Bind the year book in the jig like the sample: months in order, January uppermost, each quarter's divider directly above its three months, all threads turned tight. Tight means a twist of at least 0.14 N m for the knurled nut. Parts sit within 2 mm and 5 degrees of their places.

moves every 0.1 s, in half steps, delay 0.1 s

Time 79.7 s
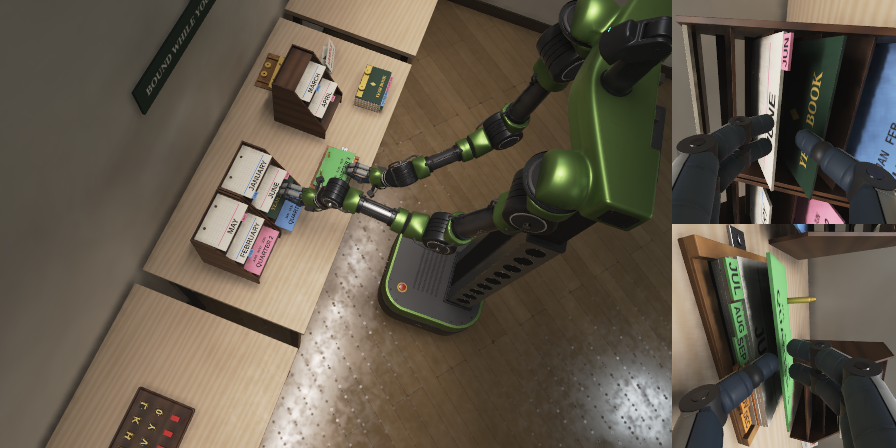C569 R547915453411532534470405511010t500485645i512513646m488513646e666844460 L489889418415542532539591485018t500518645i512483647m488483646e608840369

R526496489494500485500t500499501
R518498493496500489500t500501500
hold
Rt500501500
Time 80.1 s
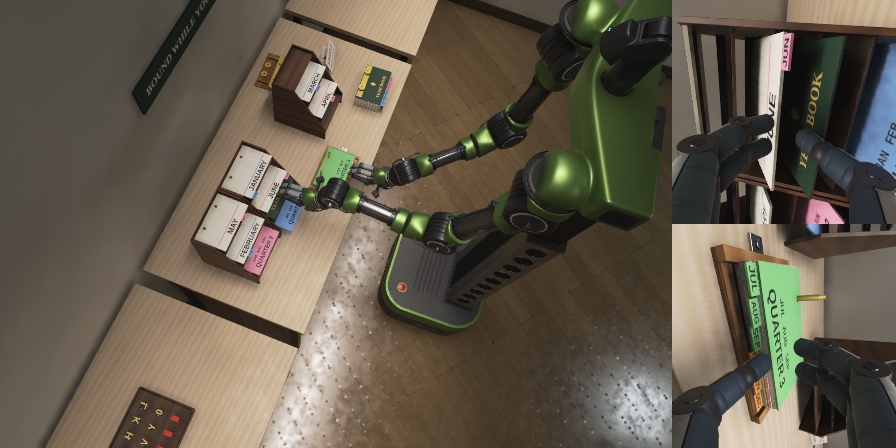C569 R551915451415542532461409515019t500481646i512517646m488517647e668844461 L489889418415542532539591485018t500518645i512483647m488483646e608840369

hold
hold
R502484514 L489498504
R500468533 L476500512t500497500i500503500m500503500
R500456567 L465498516t500496499i500504499m500503499
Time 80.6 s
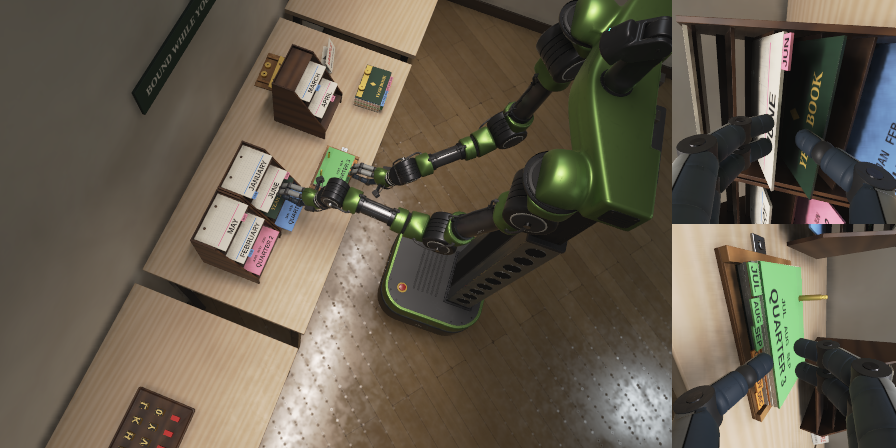C569 R552915452415543532460410515018t500482645i512517646m488517647e669844461 L488889418415542532539591485018t500518645i512483647m488483646e608840369

R499454594 L465500516502498501500t500498500i500503500m500502500
R500456617 L474496511504498511500t500496500i500505500m500504500
R500460627 L488492506509500522500t500497501m500503501
R502464631 L499490502512500531500t500497500i500505500m500504500
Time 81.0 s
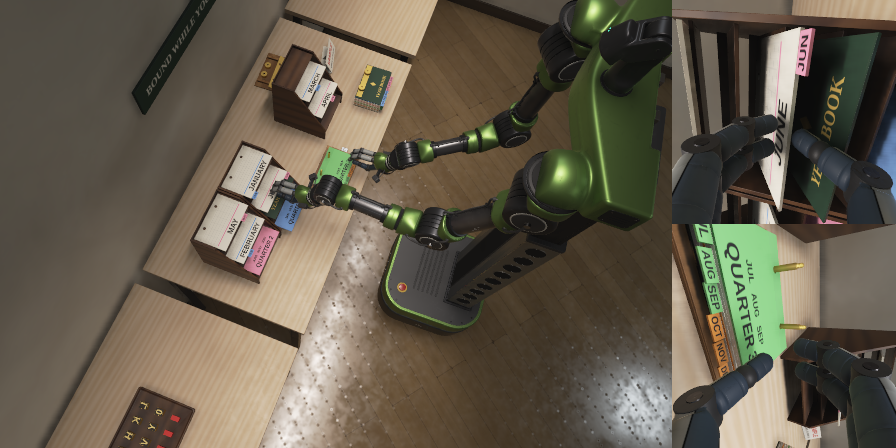C569 R551908465416543532460410515018t500482645i512517646m488517647e674844462 L482889420414541532538591486012t500515645i512486646m488486646e602837371

R502468631 L501488498514500535500t500496500i500505500m500504500
R502470631 L501488498513500532500t500495500i500505500m500505500
R499470632 L505492496511500528500i500505500
R499470632 L520494493509500524500t500501500i500501500m500505500
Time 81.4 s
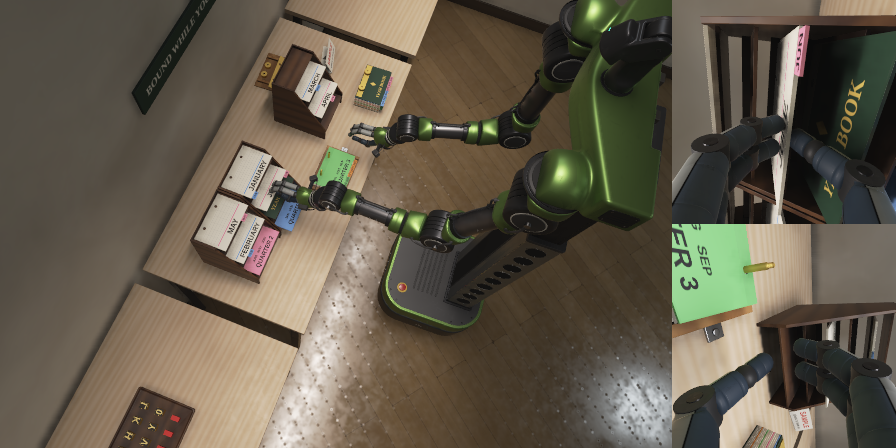C569 R551902487415543532460410515018t500482645i512517646m488517647e675844461 L482888421409522535521597492003t500511645i512492647m488490646e606839369

R498472626 L542496484507500520500t500498499i500502499m500501500
R500476607 L573496472507500520500t500489495i500508496m500506497
R501480583 L602494461509500522500t500480490i500514493m500512494
R504488548 L620494457508500519500t500477487i500518491m500516491
